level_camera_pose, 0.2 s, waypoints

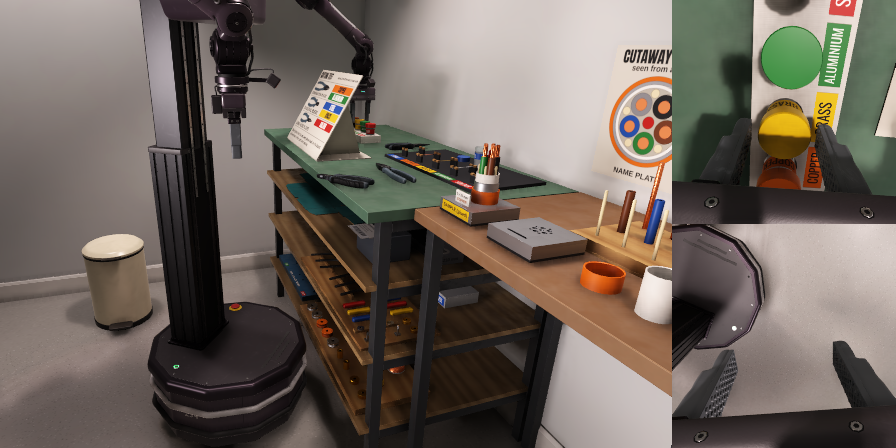R -214 205 1006, 0 100 0, 22 0 -98, 75. L 102 259 1936, 0 100 0, -95 0 -32, 50. Base. Camera 1187, 1 35 94, 100 -2 0
R446551501500600500522500402075 L526565734500600500405500468050 B500500500

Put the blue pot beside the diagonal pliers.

L525558734500600500405500468050
